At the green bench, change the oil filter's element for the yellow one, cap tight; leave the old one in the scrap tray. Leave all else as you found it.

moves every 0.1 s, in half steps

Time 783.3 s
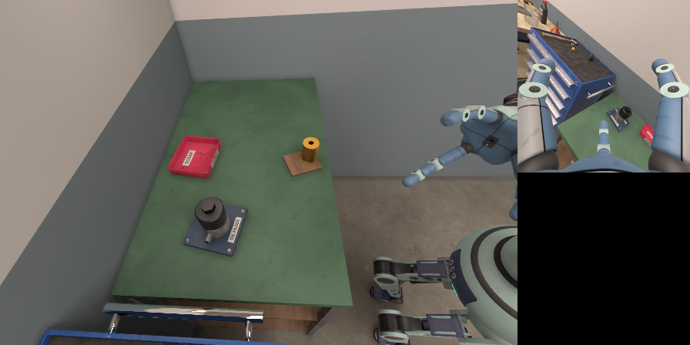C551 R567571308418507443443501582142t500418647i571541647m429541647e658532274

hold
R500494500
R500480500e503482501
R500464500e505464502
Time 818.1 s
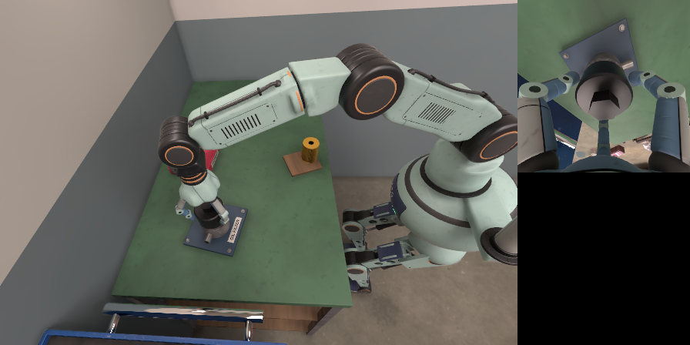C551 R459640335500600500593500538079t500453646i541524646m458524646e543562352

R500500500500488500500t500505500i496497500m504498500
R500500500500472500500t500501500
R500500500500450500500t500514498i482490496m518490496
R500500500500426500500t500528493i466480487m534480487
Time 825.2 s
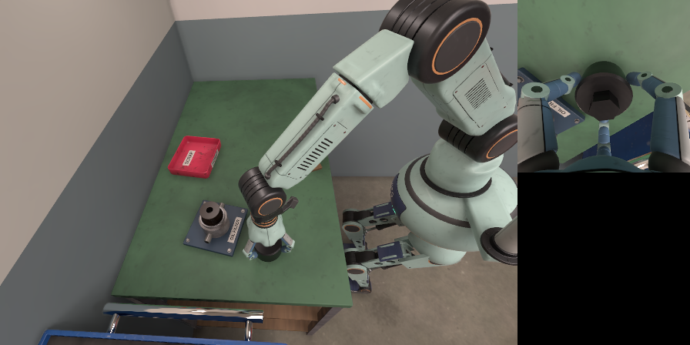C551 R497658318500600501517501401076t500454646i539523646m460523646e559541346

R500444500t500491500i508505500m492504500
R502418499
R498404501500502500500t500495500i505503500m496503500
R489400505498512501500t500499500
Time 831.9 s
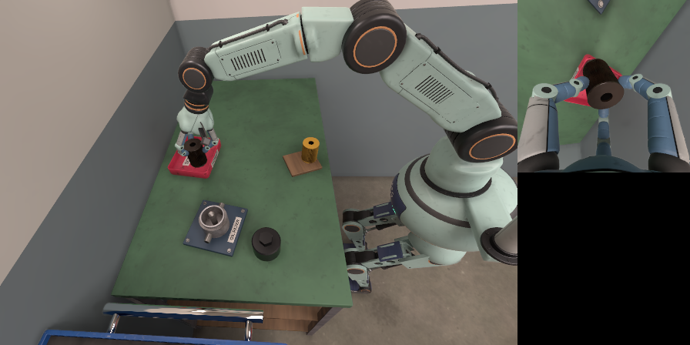C551 R443627384469595503406469510048t500468646i529516646m473515646e548553373

R468534594499514498500
R471536581502514499500
R479536559502510499500
R489530535500506500500
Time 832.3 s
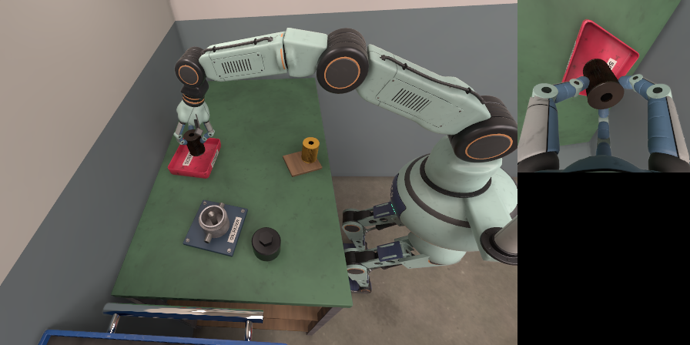C551 R438635402471596505406471519048t500468646i528516646m473515646e541569381

R495516515
R498504505
hold
R500500500
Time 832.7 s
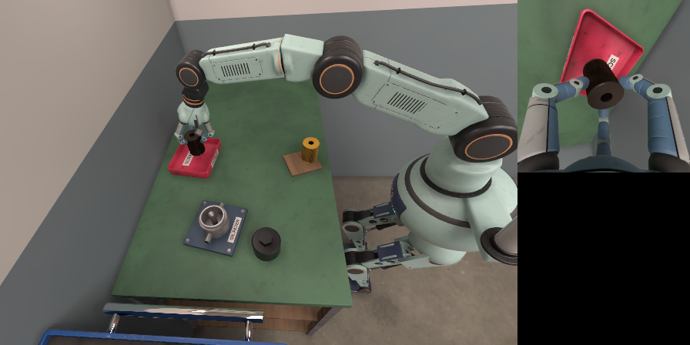C551 R437637404471596506407470520048t500468646i528516646m473515646e540571382

Rt500531485m538480475
hold
hold
R496512484
R491524473
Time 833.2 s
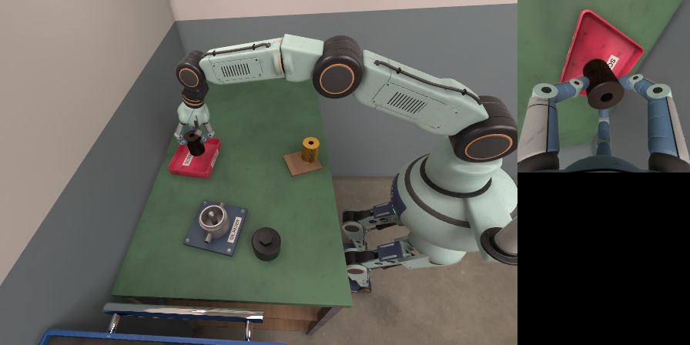C551 R437638403471595506407470520048t500468646i528516646m473516646e540572382

R492534475
R496538484
R499536492
R499528498
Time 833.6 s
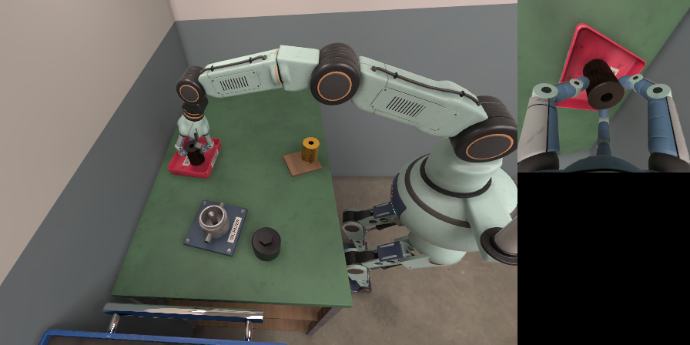C551 R435646399471595506407470520048t500468646i528516646m473516646e538574380

R500520500
R500516500
hold
hold
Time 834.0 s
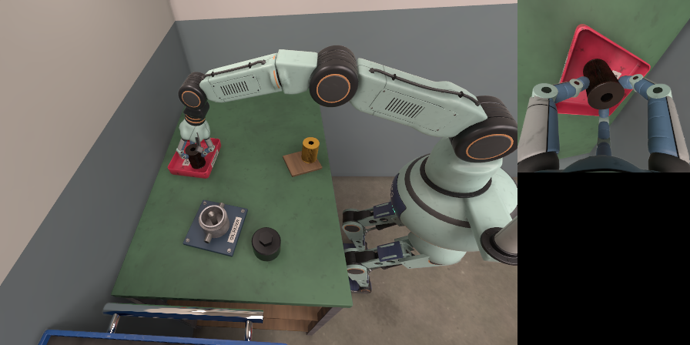C551 R435649399471595506407470520048t500468646i529516646m473516646e538575380

Rt500524490i468484483m530483483
R500500500t500508497i488494496m511494496
Rt500499500i501500500m499500500
R500496500t500497500i502501500m498501500
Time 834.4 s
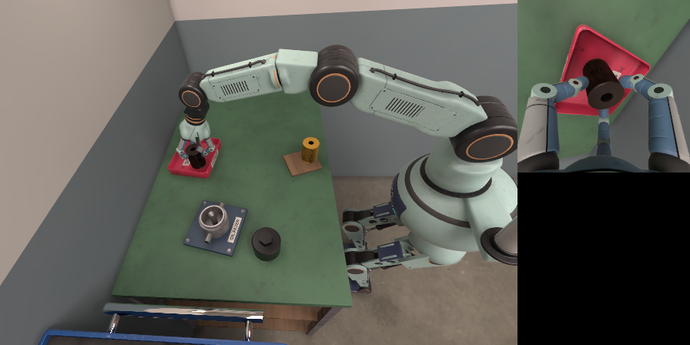C551 R435649399471595506407470520052t500466646i530517646m472516646e538575380

R500472500t500495500i504502500m496502500
R504446500t500486500i511507500m487508500
R526428500501502502500m487508500
R552428500502502504500t500492501i507505500m491505500
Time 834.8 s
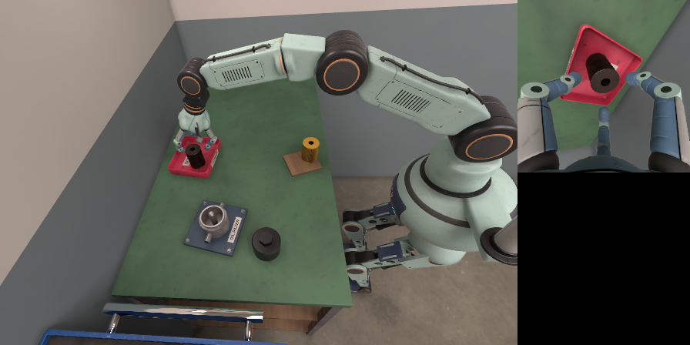C551 R439637399470595506407469521076t500454646i539523647m461523646e541568380

R577446498502502506500
R596472497502502506500
R607486497502502506500
R610490498502502506500
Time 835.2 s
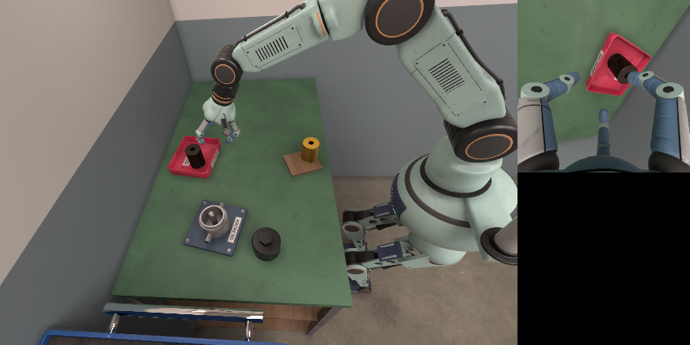C551 R460630398464593509409463521078t500453647i540524646m459523646e558541377

R608490498500502504500
R608492498500502504500
R608494498501504502500
R609496496500504500500
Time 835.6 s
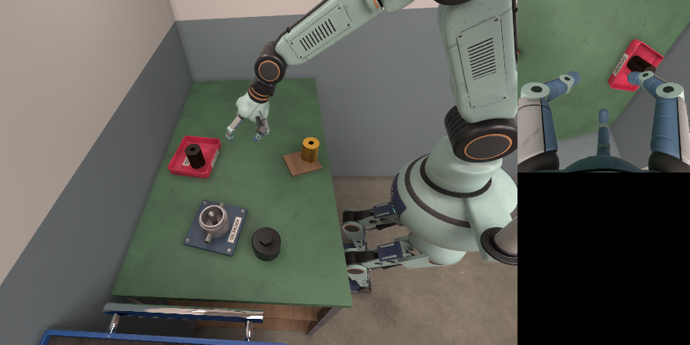C551 R483628398460591510412459523078t500453647i540524646m459523646e576526375

R607498497499504498500
R605500497500504496500
R605504497500506496500
R605506497498508494500
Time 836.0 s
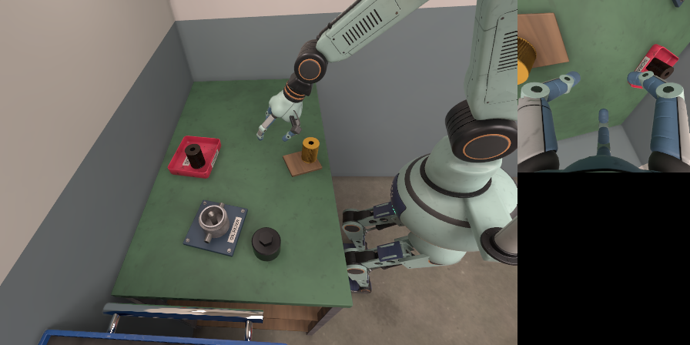C551 R506629397462592511412460526078t500453647i540524646m459523646e593517372

R603508498497508493500
R603508498499506492500
R601508499499506492500
R597512499497508493500
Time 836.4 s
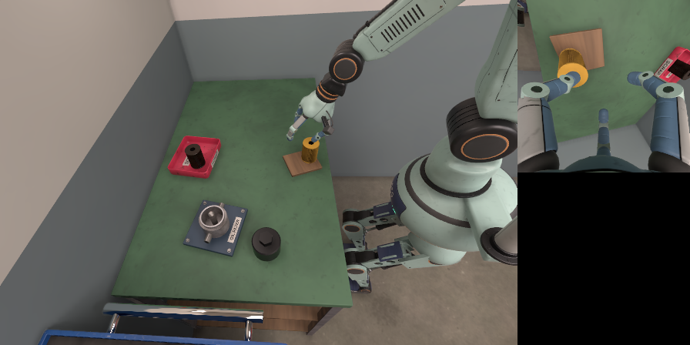C551 R529631396466593511412464531078t500453647i540524646m459523646e607513368

R577516498498506494500
R551518498500504496500
R526512500
R509504501
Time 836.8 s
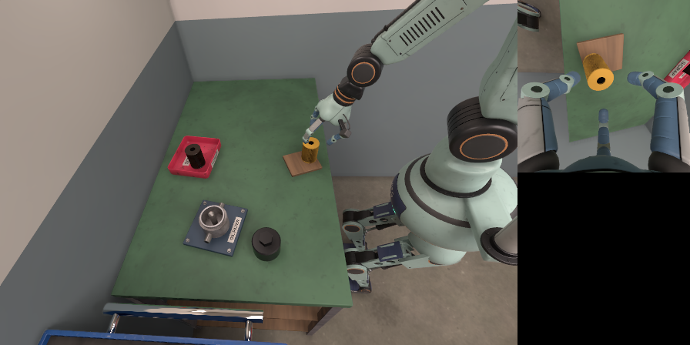C551 R539634396468594512412466534078t500453647i540524646m459523646e613512365

R503502501499500498500
hold
R500500500
hold
hold
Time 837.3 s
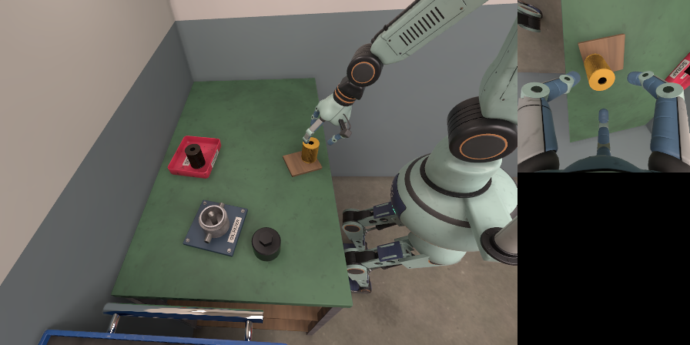C551 R539634396469594512412467534078t500453647i540524646m459523646e613512365

R491516510
R484532518
R486542514
R494544507
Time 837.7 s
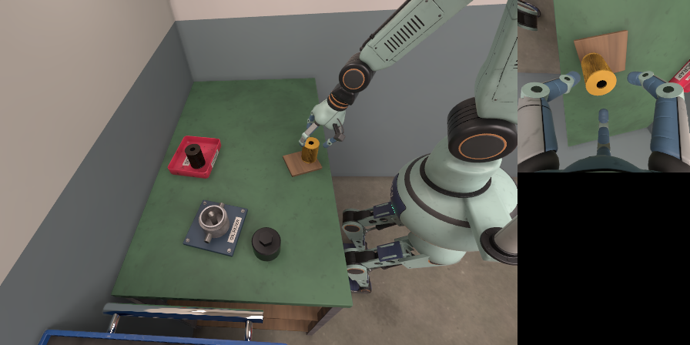C551 R536641399469594512412467534078t500453647i540524646m459523646e606513368

R499542503
R501534502
R500520500
R500508500
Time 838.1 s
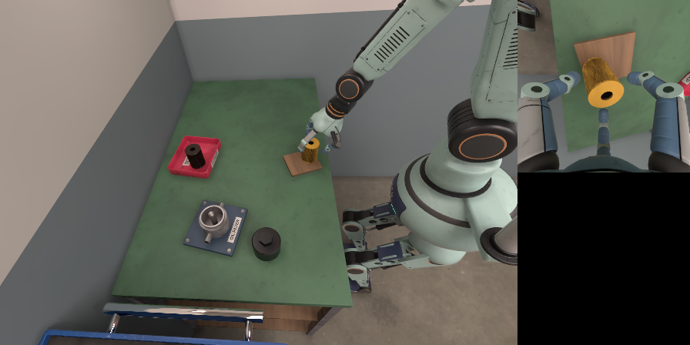C551 R536647399469594512412467534078t500453647i540524646m459523646e599515371

R500502500
hold
hold
Rt500505500i496497500m504498500
hold
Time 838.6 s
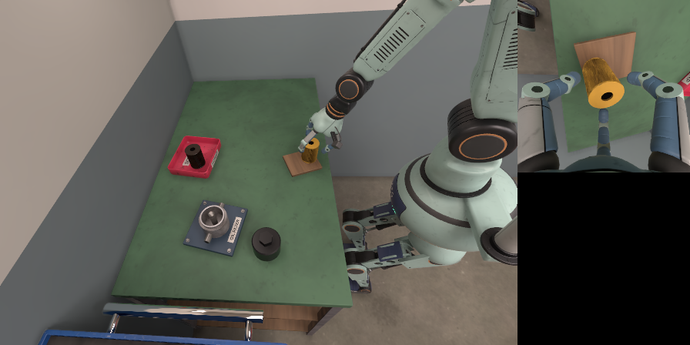C551 R536647399469594512412467534074t500455647i539523646m460523646e599515371

Rt500505500i496497500m504498500
Rt500505500i496497500m504498500
Rt500505500i496498500m504498500
Rt500505500i496498500m504498500
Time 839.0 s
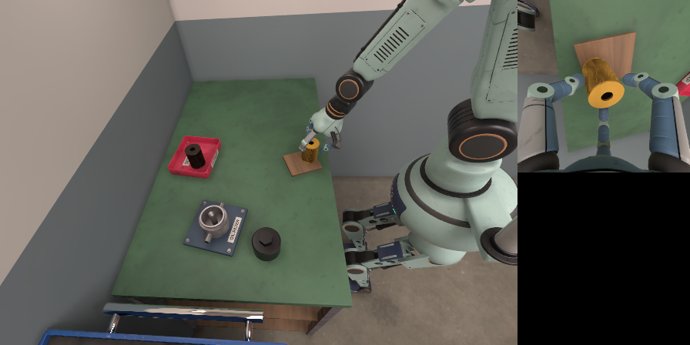C551 R536647399469594512412467534063t500461647i535520647m465520646e599515371

Rt500505500i496498500m504498500
Rt500506500i496498500m504498500
Rt500506500i496498500m504498500
Rt500506500i496497500m504498500
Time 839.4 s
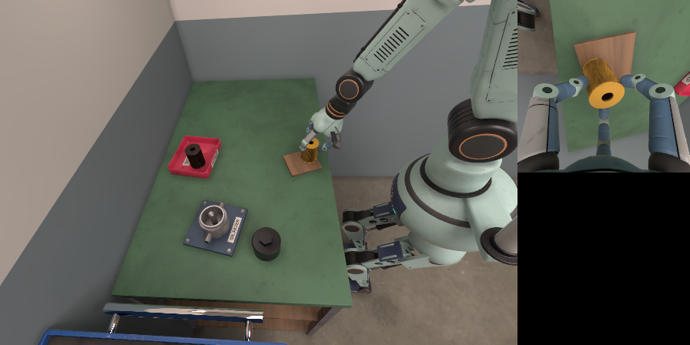C551 R536647399469594512412467534054t500467647i531519647m469518646e599515371

Rt500500499i501500500m504498501
Ri501500500m504498501
Rt500514495i484490494m514491495
Rt500527490i468482485m528483485
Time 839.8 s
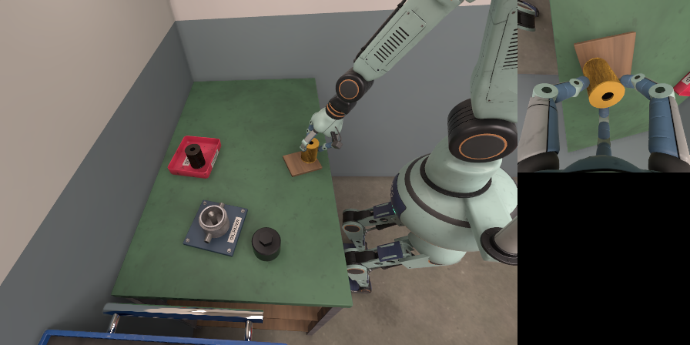C551 R536647399469594512412467534050t500469646i530517646m472516647e599515371

R500496500t500535483i459476474m538478474
R499474498i460477475
R496448495
R483428485500496500500m536478476
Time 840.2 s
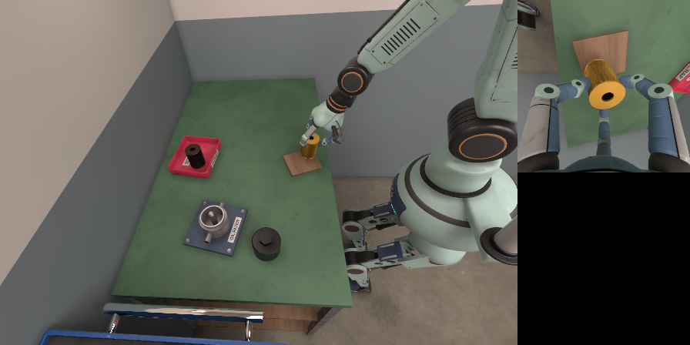C551 R536639398469594512412467533047t500471646i530517646m474516646e604514369

R467422473499492498500
R446434458499490498500
R432454446499488498500
R424470438499484498500
